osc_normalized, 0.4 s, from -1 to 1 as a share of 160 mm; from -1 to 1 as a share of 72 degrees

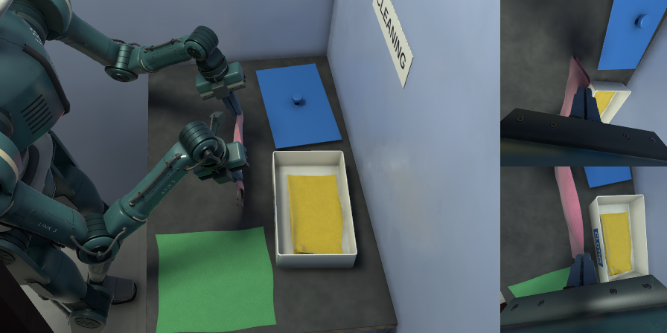R 501 -18 155, 33 26 -91, 93 8 36, 3. L 492 185 154, 36 -12 -92, 93 8 35, 2. Base. Camera 547 -782 1206, -1 60 -80, 100 2 0

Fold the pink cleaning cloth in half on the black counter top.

[0.136, 0.003, -0.127, -0.002, 0.026, 0.001, 0.90, 0.138, 0.000, -0.129, -0.005, 0.028, 0.000, 1.00, 0.000, 0.000, 0.000]
